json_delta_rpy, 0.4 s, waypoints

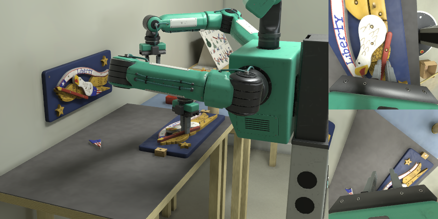R 618 -284 231, 0 0 -100, -75 -67 0, 36. L 383 -82 44, -1 -1 -100, -90 43 0, 11. Base. Camera -251 1619 715, 37 -88 -31, -92 -39 0

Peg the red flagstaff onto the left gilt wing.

{"right": {"position": {"x": 9.7, "y": 45.2, "z": -16.8}, "rotation": {"roll": 0.1, "pitch": 0.1, "yaw": 0.0}, "grip": 0.58}, "left": {"position": {"x": 0.7, "y": 0.8, "z": 0.6}, "rotation": {"roll": 0.1, "pitch": 0.1, "yaw": 0.0}, "grip": 0.19}, "base": {"forward": -0.1, "left": 0.1, "turn_left": 0.0}}
